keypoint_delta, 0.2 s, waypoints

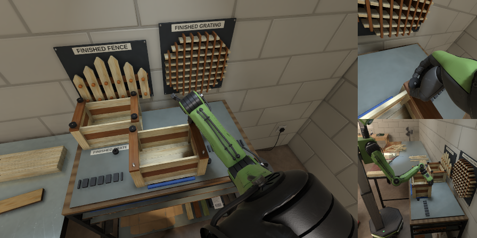R 68 590 551, -19 98 10, 68 6 73, 23, tips 15 26 124, 24 65 125, 6 62 124, -10 44 56. Base. Head -35 47. Camera 1631, 0 73 68, 100 0 0

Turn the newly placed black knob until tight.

R496499503503501491506501500t500498500i499503500m500503500r500500500 B500500500
